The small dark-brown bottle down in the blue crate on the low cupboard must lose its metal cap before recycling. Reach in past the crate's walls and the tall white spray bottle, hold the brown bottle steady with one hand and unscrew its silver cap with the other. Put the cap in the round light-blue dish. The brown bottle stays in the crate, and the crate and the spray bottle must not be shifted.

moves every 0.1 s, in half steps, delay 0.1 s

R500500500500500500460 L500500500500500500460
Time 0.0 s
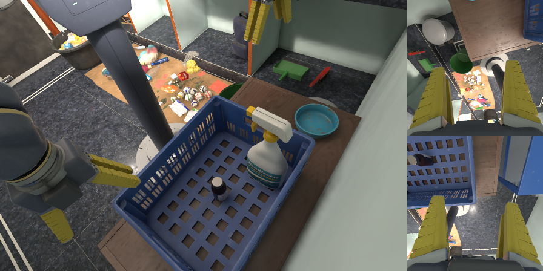C554 R438592283500600500425500434110e356543307 L534593407500600500425500434110e544549492

R509502504501496498460 L493504487500508500460
R523504512501492494460 L482510469498520499460
R542506519504484488500 L469514446496540496500
R555506523504474484460 L459514430494562495500
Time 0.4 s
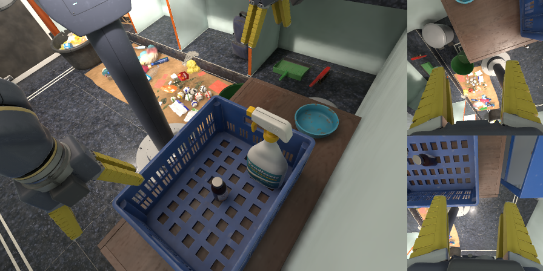C554 R442592285503600501427503431101e357544308 L531595403500600499418500442109e544550489

R566510529503466477470 L452512418493580492460e481548419
R571512531502458470500 L448510411495594488460e472554412
R571510533501454467500 L449506414494600486460e468552412
R569508532497454465500 L452502418495602484472e464550419
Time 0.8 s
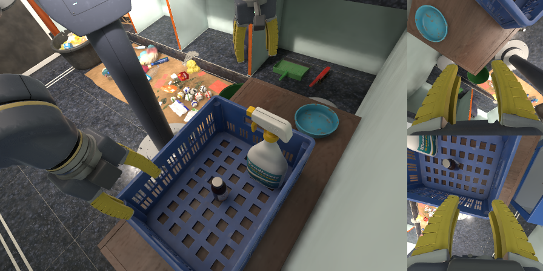C554 R456594291520598507450516415066e362551309 L521597385505600493400505501061e540559472

R568508530496456464500 L455502421497602483500e459552421
R566510529495456462500 L455500421498602481500e455552421
R566512529490456462500 L455500421497600479500e449550423
R565516531487458460500 L455500421498600477500e443550422
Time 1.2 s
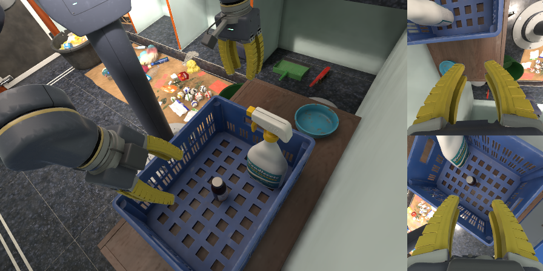C554 R470596297541590514486521403065e366563312 L511597368509599486429516568041e531570455

R565524531484460461500 L452496418502600474500e445530423
R566536529484462461500 L448490411503600472500e440520418
R558548527485468463500 L447480409503592472500e447496419
R546560521485474468500 L447468410504582475500e462462425
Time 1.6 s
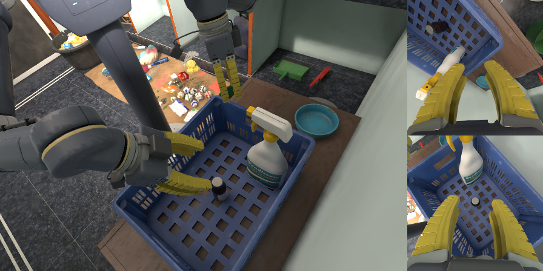C554 R484602304560578519520509402065e370577318 L501596350514597479496522598041e519577438

R528564512488484479500 L455460419503558481500e466452434
R514560507 L467462432500530491500
R505546503 L481484453
R501536503500500500500 L495510470
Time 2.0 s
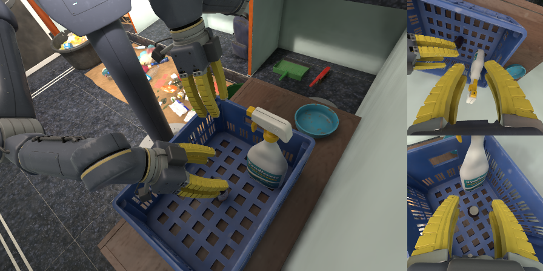C554 R490614306567571521530500405065e372590324 L492589334516596476533518593041e511569423

R500520500 L502522487498500499500
R500510500
hold
hold
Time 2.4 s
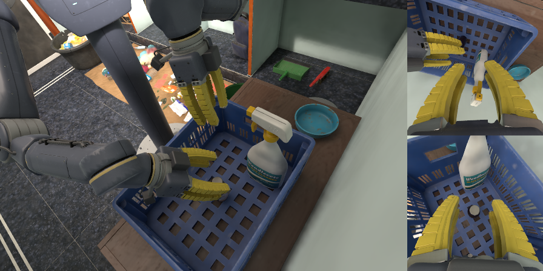C554 R490618306567571521530500405065e372592326 L492591332517595475533518593041e508571421

hold
Re495492493
Re487476482
Re484464474
Re484458474
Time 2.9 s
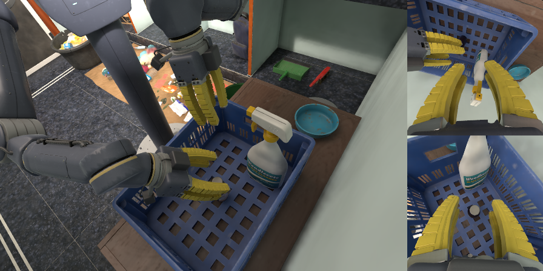C554 R490618306567571521530500405065e371590324 L492591332517595475533519593041e508571421

Re484456474
Re488456476
Re489456477
Re492456480
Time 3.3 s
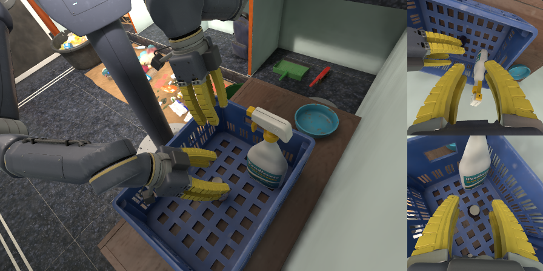C554 R490618306567571521530500404065e367581319 L492591332517595475533519593041e508571421

Re494456481
hold
hold
hold
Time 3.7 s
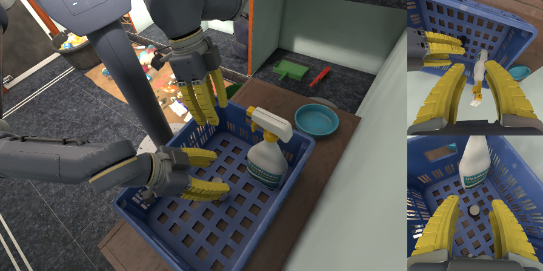C554 R490618306567571521530500404065e366573315 L492591332517595475533519593041e508571421

R496516498500496500500
R493536496499492502500
R491558496499490502500
R491570496499490502500e512530515
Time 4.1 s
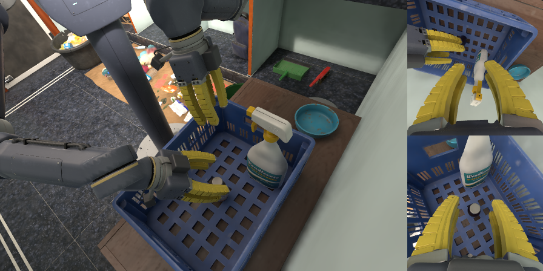C554 R489620306567571522531500405065e367575316 L492591332517595475533519593041e508571421

R495574497e512532517
R497570496500498500500e512532517
R499562502
R500548500
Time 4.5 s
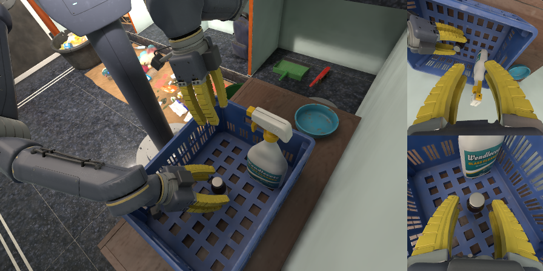C554 R488637305565572526537500407065e370582320 L492591332517595475533519593041e508571421

R500532500
R500520500498500499460
R500508500500500500460
R500502500500500500460
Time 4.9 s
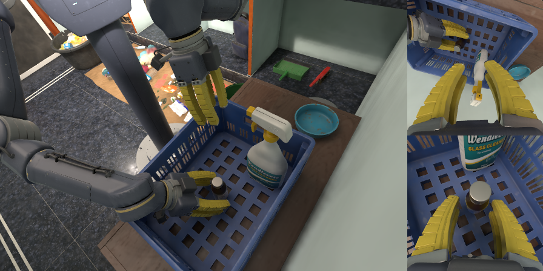C554 R488644305565571526537500407065e371586322 L492591332517595475533519593041e508571421

hold
R500500500499500502460
R500500500499500502460
R500500500500500500460
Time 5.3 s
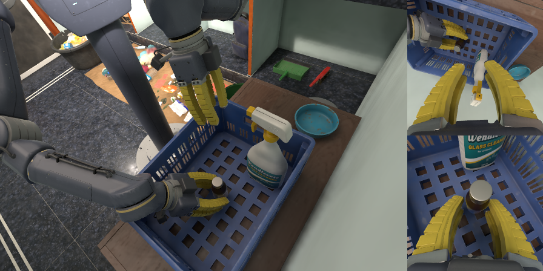C554 R488645305565572526537500407042e371586322 L492591332517595475533519593041e508571421

R500500500500500500490
R500500500500500500490 L501502498
R502492501498498499490 L502508496500498500500
R502482505495494497490 L501516494
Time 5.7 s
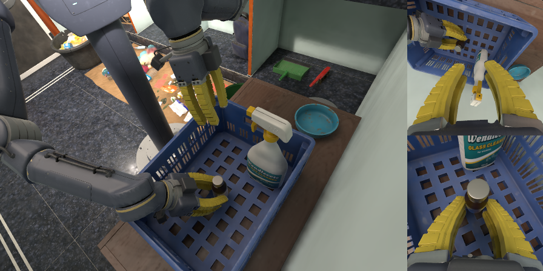C554 R488644305564572526537500407036e371586322 L492592332517595475533519593041e508571421

R504468515489488495500 L502524492499496502500
R504460527484480492500 L503528490499494502500
R509456540479472489500 L501532489497492501500
R512456548474468489500 L500534487497492501500
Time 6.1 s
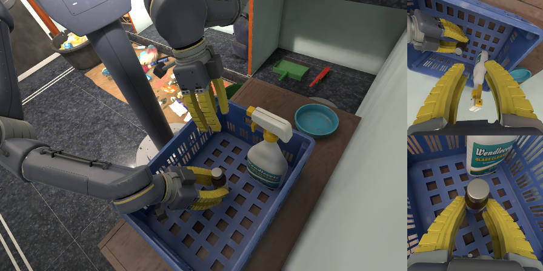C554 R488638308565572526545491411036e369584321 L493596330517596475530519594041e506574420

R512462548476470490500 L501532489499494502500
R511468541482476491500 L503524490499496502500e486520497
R507476530488484492500 L501518494
R504484522493492496500 L500514496498498499500
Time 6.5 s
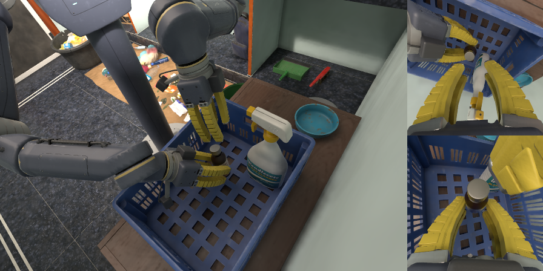C554 R491630318565571527561473425036e368582320 L493602328517595475525520595041e503578420

R503492513
R503496504500498500500
R500500500 L500500500
hold
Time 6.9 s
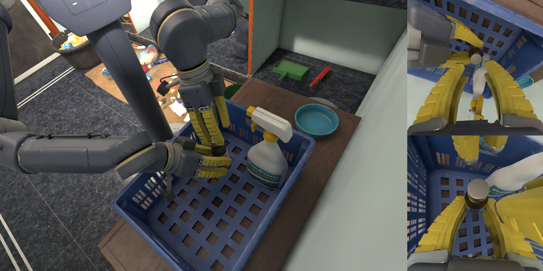C554 R491628321565571528563470429036e368582319 L493604327517595475524521595041e502580420

hold
hold
L501510498
L501518498498498499500
L504526497497498496500
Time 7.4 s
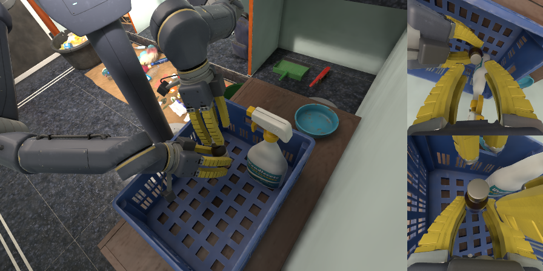C554 R491628321565571528564470429036e368582319 L493605327517595475524521595041e502580420

L504528497496500496500
L504526497
L504520497
L502514496
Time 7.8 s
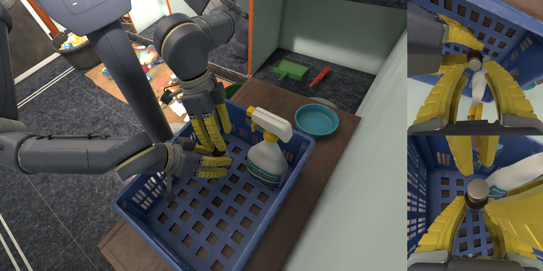C554 R491628321565571528564470429036e368582319 L494611326519594473524522594041e501584422

L502510496500500500460
hold
hold
hold
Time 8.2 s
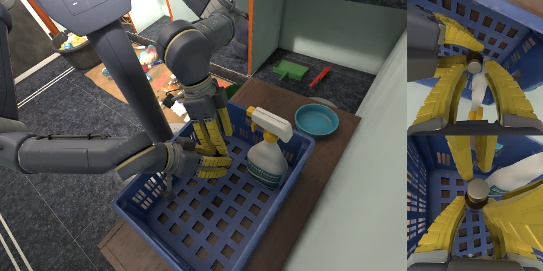C554 R491628321565571528564470429036e368582319 L494613326519594473524522594039e500585422

L500500500
hold
L500502500500498500500
L500502500498488504500
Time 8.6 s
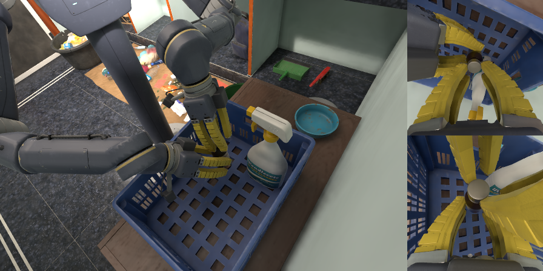C554 R491628321565571528564470429036e368582319 L494613326519594473524523594024e500585422

L501502503495476506500
L500504504489456512500
L500504509487436518500e490520506
L497506510483414525500e486526506
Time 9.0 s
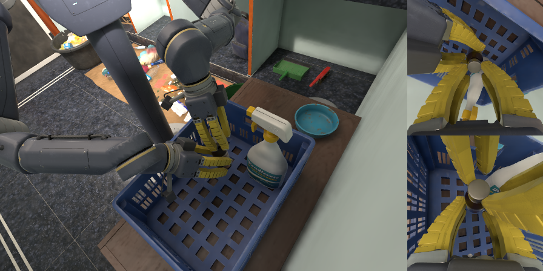C554 R491628321564571528564470429036e369582319 L494613326519594472507527596023e500586422

L494508513478400529500e484528505
L492508512478394531500e482528504
L490508511479392532500e479528503
L487508507479392532500e473528500
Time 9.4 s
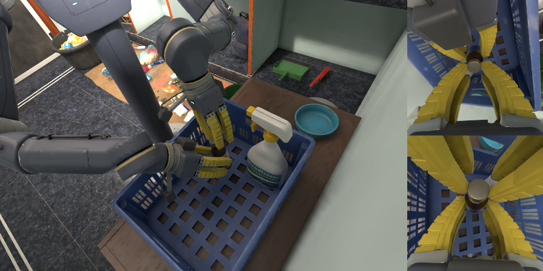C554 R491628321564571528564470429036e368582319 L493613329520594472448534579023e497591423

L487506507478394529500e470528498
L487506503482408527500
R500498500 L488506501485428521514
L493506501491458513500
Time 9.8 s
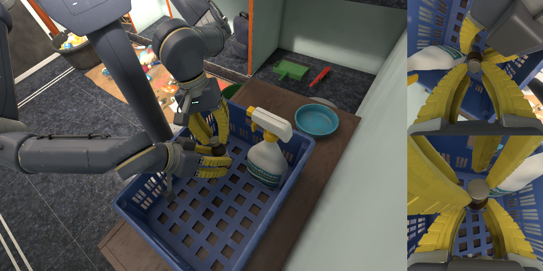C554 R491628321565571528564470429036e368582319 L491614330520594472403522507023e492597423

L497504501
hold
hold
L500500500
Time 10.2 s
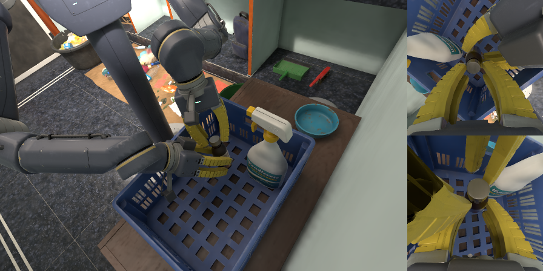C554 R492628321565571528564470429036e368582319 L490615330519594472402516488031e490598423

L502500501501506498500
L504498500508534488500
L510496498514568480500
L513496496520590474500
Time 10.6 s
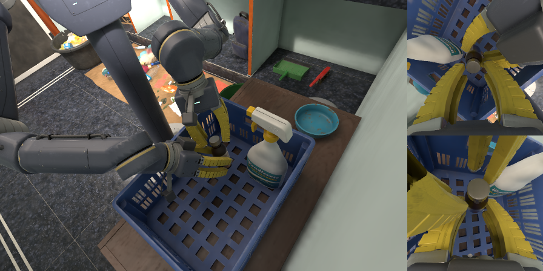C554 R491628321565571528563470429036e368582319 L490615330519594472402518493038e491597423

L513496496522600471500
L511494492522604471500e522476500
L510494489522606471500e517478497
L508496488522606471500e517476497
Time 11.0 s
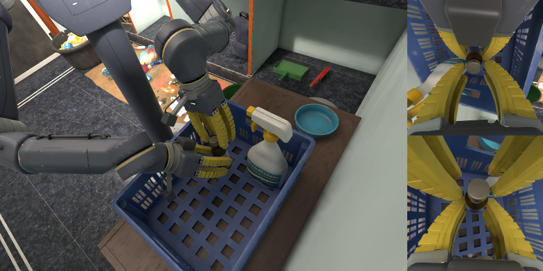C554 R491628321565571528564470429036e368582319 L493614329520594473431533565038e497592423

L505496489520604470500e515476496
L502494487518594473500e512480495
L499496488516578477500
L499498493509548487500
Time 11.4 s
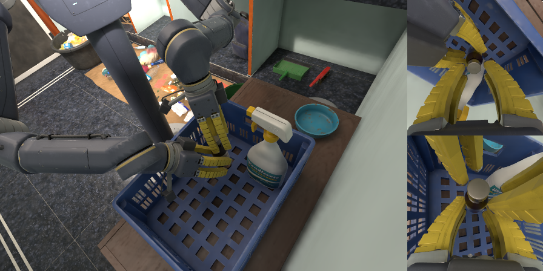C554 R491628321565571528564470429036e368582319 L494613327520594473501528596038e500587422

L499498497503520495500
hold
hold
L499500502
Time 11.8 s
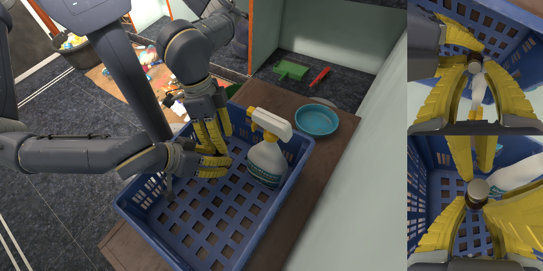C554 R491628321565571528564470429036e368582319 L494612326519594472524523594038e500585422

L499500502499500497462
hold
hold
hold
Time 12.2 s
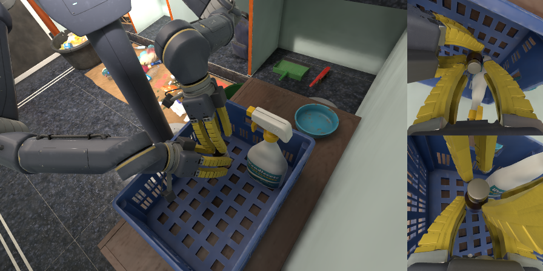C554 R491628321565571528564470429036e368582319 L494612326521594472524523594033e500585422

hold
hold
L500502500499494502500
L500504504493468510500
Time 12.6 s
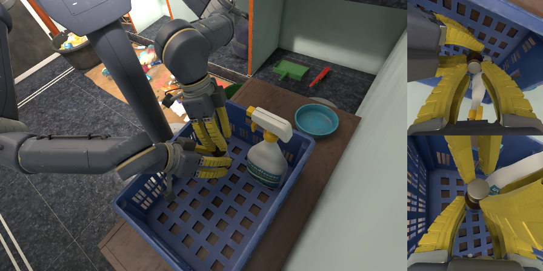C554 R491628321565571528563470429036e368582319 L494612326520594472524523594023e500585422

L500504509487438518500
L499506511481414524500
L496506512478402529500e484530505
L494508513477396533500e478534504
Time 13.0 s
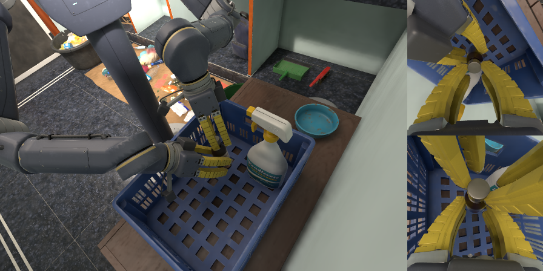C554 R491628321565571528564470429036e368582319 L494613328521594472474533591023e500588423

L490508511477392533500e476532504
L488508510478392531500e473530500
L487508507478394531500e468530497
L487508504478404529500
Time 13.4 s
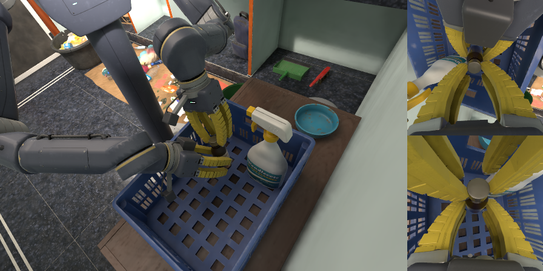C554 R491628321565571528564470429036e368582319 L492614330521594472413531538023e495594424

L487506503483418525514
L490504502489446517500
L496504500495476506500
hold
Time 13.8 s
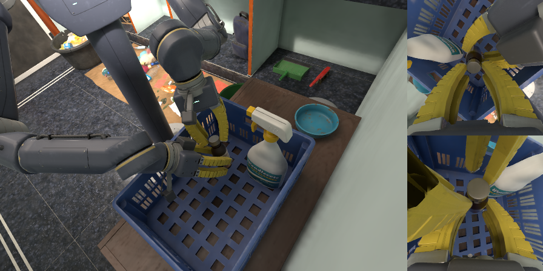C554 R491628321565571528564470429036e368582319 L490614330520594472402518490029e489599423

L500500500500500500500
L504498500505526494500
L509498500513560482500
L513496497520586474500
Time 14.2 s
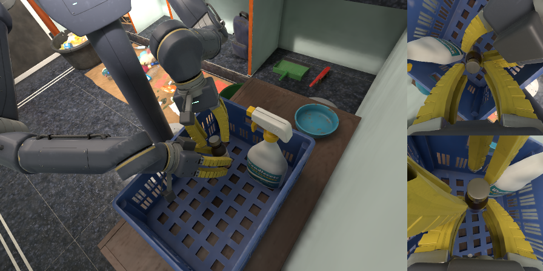C554 R491628321565571528563470429036e368582319 L490614330520594472402522501038e490598423

L512496495522600471500
L514494494522606469500e527474500
L511494492522606469500
L506494487522606469500
